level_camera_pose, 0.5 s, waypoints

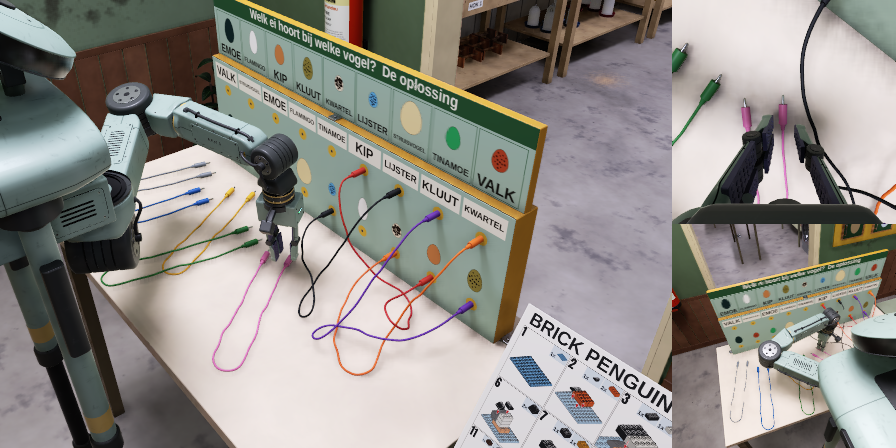R -111 872 1139, 3 99 11, 95 0 -30, 26. Base. Camera 922, 0 58 82, 100 0 0
R472718535503599511595500470026 B500500500

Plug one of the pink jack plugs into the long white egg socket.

R472725535503599511595500469026
